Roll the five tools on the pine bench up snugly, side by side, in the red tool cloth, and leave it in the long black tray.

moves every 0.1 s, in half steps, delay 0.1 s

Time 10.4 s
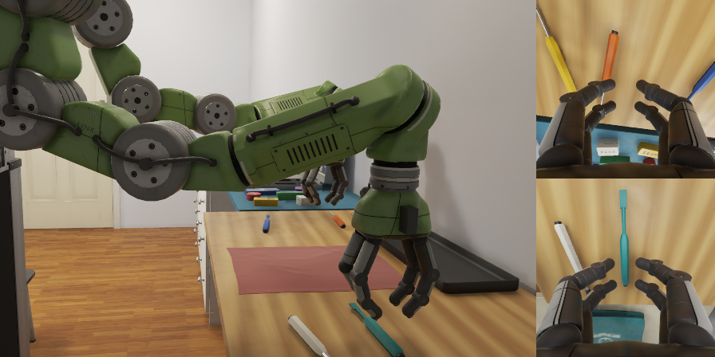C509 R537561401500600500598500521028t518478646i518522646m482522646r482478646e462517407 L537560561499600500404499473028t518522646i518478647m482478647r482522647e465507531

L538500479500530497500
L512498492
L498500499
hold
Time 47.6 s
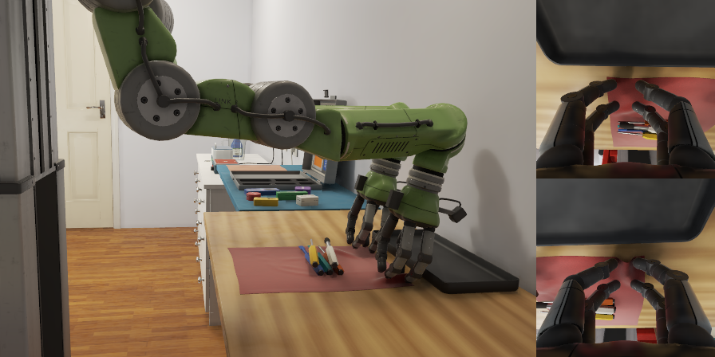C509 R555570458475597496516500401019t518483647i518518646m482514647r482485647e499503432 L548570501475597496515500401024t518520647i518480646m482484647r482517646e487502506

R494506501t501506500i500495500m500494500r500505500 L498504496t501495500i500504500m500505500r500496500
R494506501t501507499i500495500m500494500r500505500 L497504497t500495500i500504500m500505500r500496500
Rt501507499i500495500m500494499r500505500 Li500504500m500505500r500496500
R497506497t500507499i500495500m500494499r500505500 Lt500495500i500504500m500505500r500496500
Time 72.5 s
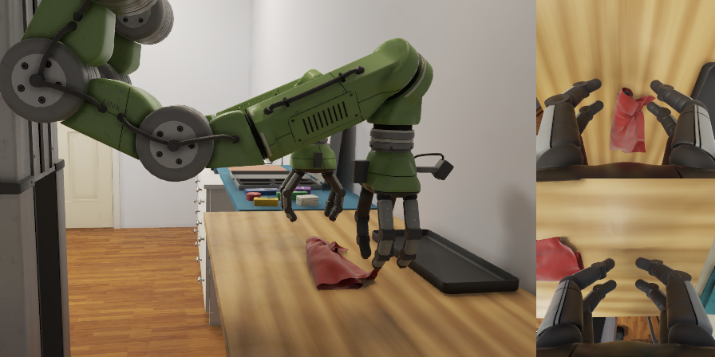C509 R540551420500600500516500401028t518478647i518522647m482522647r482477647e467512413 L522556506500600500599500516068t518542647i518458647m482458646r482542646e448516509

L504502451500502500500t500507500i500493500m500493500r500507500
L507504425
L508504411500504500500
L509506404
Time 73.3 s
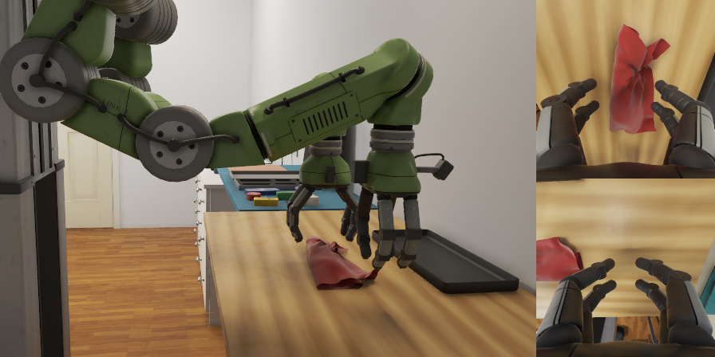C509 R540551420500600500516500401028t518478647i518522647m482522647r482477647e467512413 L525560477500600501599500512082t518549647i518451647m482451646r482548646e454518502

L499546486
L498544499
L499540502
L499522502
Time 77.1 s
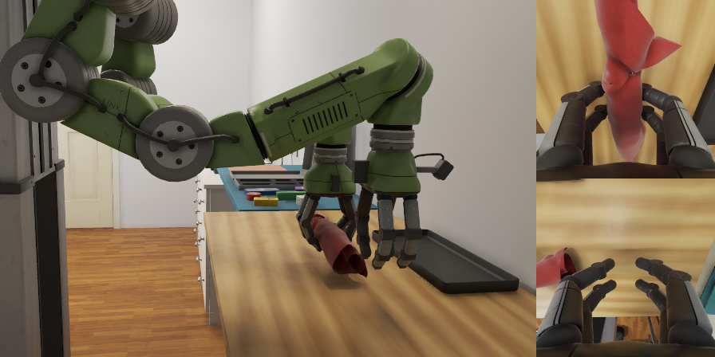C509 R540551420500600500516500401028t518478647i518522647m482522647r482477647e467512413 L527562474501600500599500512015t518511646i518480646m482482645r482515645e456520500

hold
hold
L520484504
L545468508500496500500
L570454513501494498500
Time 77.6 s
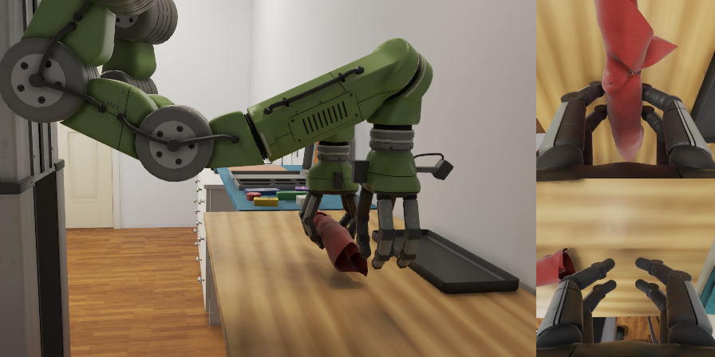C509 R540551420500600500516500401028t518478647i518522647m482522647r482477647e467512413 L529560475501600500599499512015t518511646i518480646m482482645r482515645e458520500

L581448515500492497500
L590452517500494497500
L594462518501496496500
L599478518501498496500
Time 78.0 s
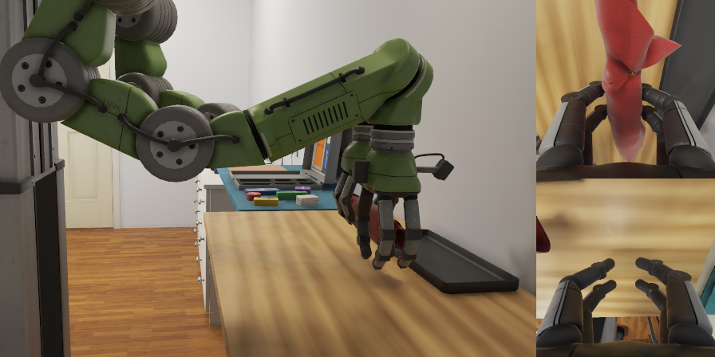C509 R540551420500600500516500401028t518478647i518522647m482522647r482477647e467512413 L547551478501600500599499517015t518511646i518480646m482482645r482515645e472512498

L597494517499498494500
L583518516
L567536513
L552546512
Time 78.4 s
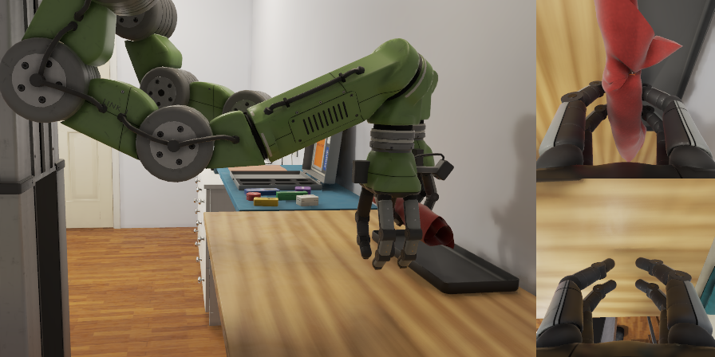C509 R540551420500600500516500401028t518478647i518522647m482522647r482477647e467512413 L566552481502600501598498518015t518511646i518480646m482482645r482515645e489505497

L546548510
L544550510
L542550509
L539548509
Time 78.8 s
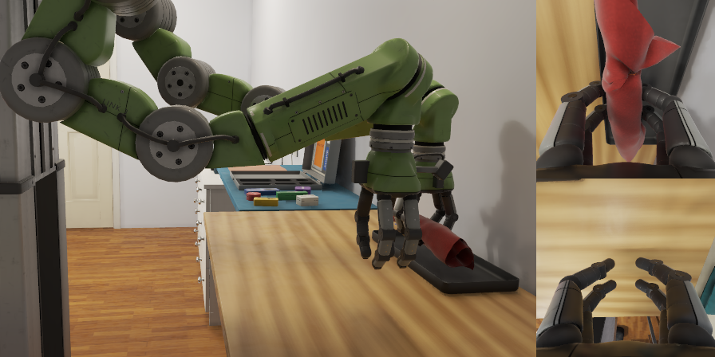C509 R540551420500600500516500401028t518478647i518522647m482522647r482477647e467512413 L576562483502600501598498518015t518511646i518480646m482482645r482515645e497503497

L535542508
L520524504t500503500i500502499m500498500r500503501
Lt500517501i500491500m500488501r500514502
L497500500t500526500i500483500m500481501r500522501
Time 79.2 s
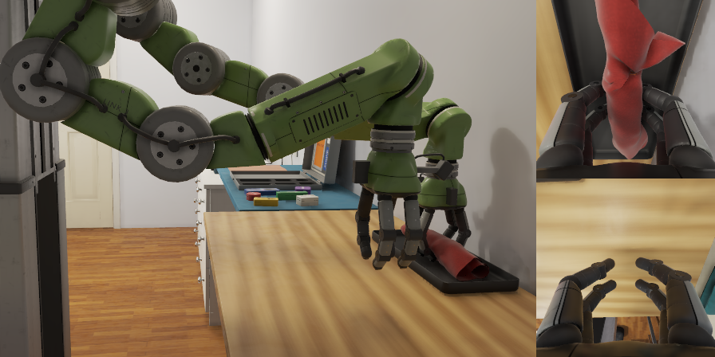C509 R540551420500600500516500401028t518478647i518522647m482522647r482477647e467512413 L582569484502600500598498518017t518513646i518480646m482481645r482517645e504497497

Lt500524500i500482500m500483501r500519501
Li500487500r500512500
Lt500504500i500495500
hold
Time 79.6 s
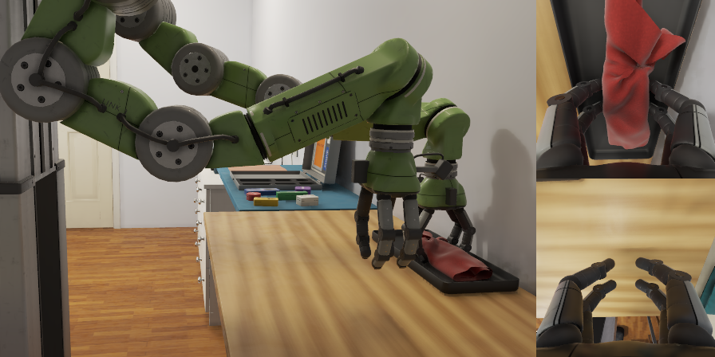C509 R540551420500600500516500401028t518478647i518522647m482522647r482477647e467512413 L582569484503600500598497518061t518539646i518462646m482463647r482537647e504497497

L497494500
L497472500
L494446501
L490420500
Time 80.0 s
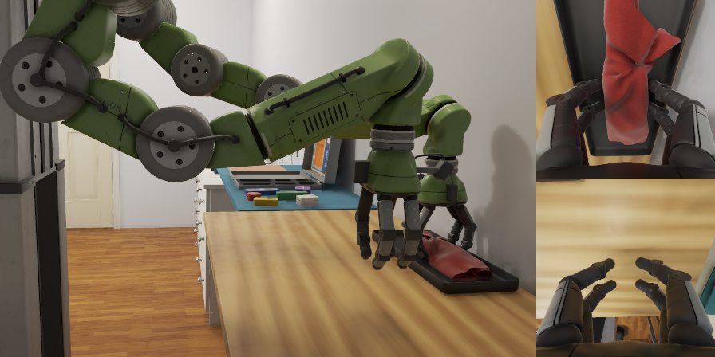C509 R540551420500600500516500401028t518478647i518522647m482522647r482477647e467512413 L582566484504600500598496518061t518538647i518462646m482462647r482538646e504497497

L480408499
L454412493
L424428489
L403442486
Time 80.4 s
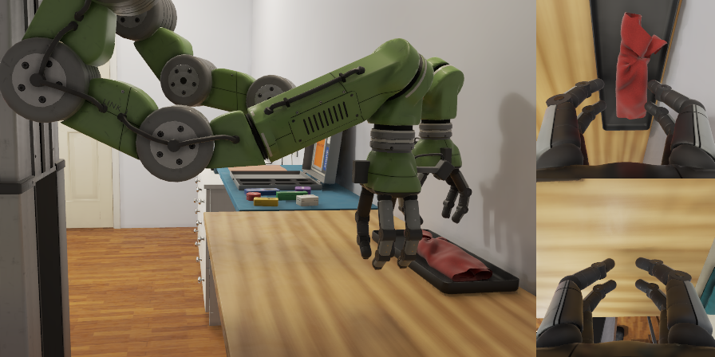C509 R540551420500600500516500401028t518478647i518522647m482522647r482477647e467512413 L576549483505600500598495518061t518538647i518462646m482462647r482538646e500498497

L400450486
L412460488
L431470490
L460482496
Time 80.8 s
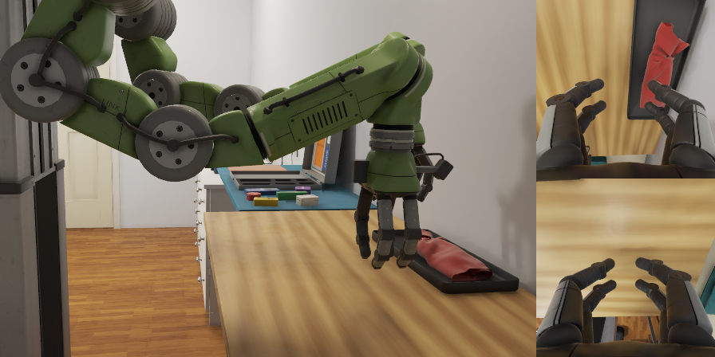C509 R540551420500600500516500401028t518478647i518522647m482522647r482477647e467512413 L558539480505600500598495518061t518538647i518462646m482462647r482538646e485503497

hold
hold
hold
hold
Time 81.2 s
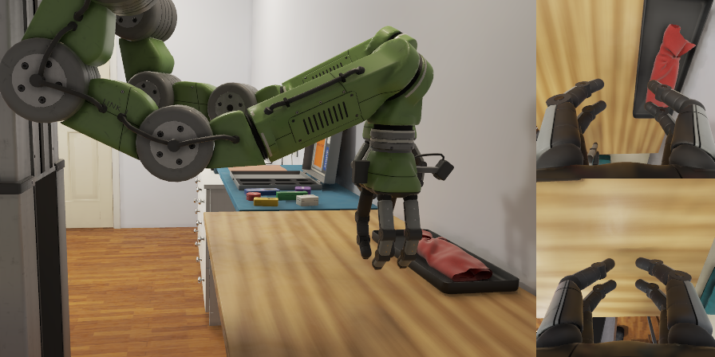C509 R540551420500600500516500401028t518478647i518522647m482522647r482477647e467512413 L555538480504600500598496518061t518538647i518462646m482462647r482538646e482502497

hold
L494498501
hold
hold
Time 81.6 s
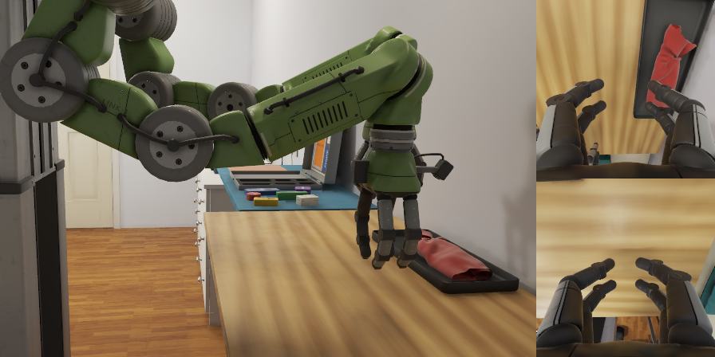C509 R540551420500600500516500401028t518478647i518522647m482522647r482477647e467512413 L555538480504600500598497518061t518538647i518462646m482462647r482538646e482502497

hold
hold
hold
hold
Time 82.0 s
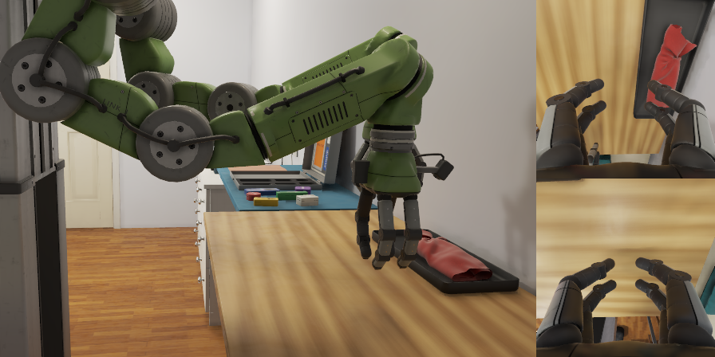C509 R540551420500600500516500401028t518478647i518522647m482522647r482477647e467512413 L555538480503600500598497518061t518538647i518462646m482462647r482538646e482502497

hold
hold
hold
hold
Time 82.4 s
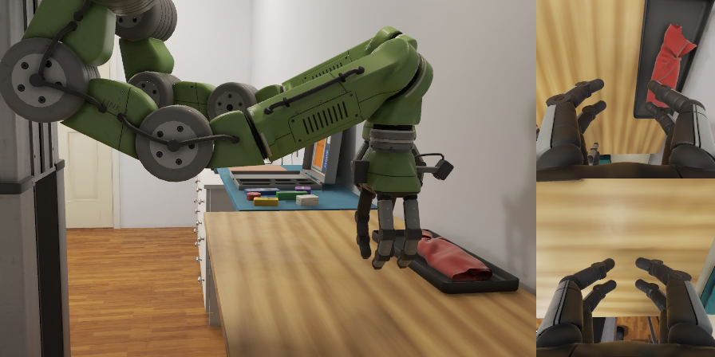C509 R540551420500600500516500401028t518478647i518522647m482522647r482477647e467512413 L555538480503600500598497518061t518538647i518462646m482462647r482538646e482502497

done
